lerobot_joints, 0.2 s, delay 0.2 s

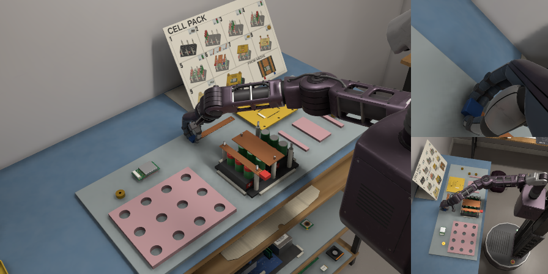R joints 78 -2 -97 44 56 -52 55, 659 72 884, 0 0 -100, 99 12 0, 18, tips 12 24 104, 20 54 105, 5 54 105, -8 34 55, -18 33 50. Torso joints 677. Base. Camera -198 542 1708, 66 -39 -65, -54 -84 -4
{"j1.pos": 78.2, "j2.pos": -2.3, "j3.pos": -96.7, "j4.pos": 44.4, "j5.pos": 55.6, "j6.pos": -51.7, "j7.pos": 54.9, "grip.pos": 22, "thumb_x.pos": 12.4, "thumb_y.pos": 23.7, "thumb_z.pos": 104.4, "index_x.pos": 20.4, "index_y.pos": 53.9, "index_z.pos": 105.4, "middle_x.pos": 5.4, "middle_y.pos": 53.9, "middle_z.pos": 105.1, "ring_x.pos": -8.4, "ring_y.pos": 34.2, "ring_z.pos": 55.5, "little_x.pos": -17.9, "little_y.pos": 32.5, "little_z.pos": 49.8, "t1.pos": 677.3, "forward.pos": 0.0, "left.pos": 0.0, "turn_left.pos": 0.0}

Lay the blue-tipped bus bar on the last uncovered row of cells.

{"j1.pos": 78.2, "j2.pos": -2.3, "j3.pos": -96.7, "j4.pos": 44.5, "j5.pos": 55.6, "j6.pos": -51.7, "j7.pos": 54.9, "grip.pos": 0, "thumb_x.pos": 15.4, "thumb_y.pos": 50.5, "thumb_z.pos": 92.8, "index_x.pos": 17.7, "index_y.pos": 40.6, "index_z.pos": 100.8, "middle_x.pos": 4.5, "middle_y.pos": 41.8, "middle_z.pos": 99.6, "ring_x.pos": -8.4, "ring_y.pos": 34.2, "ring_z.pos": 52.5, "little_x.pos": -16.9, "little_y.pos": 32.5, "little_z.pos": 47.8, "t1.pos": 677.3, "forward.pos": -0.1, "left.pos": 0.1, "turn_left.pos": 0.0}
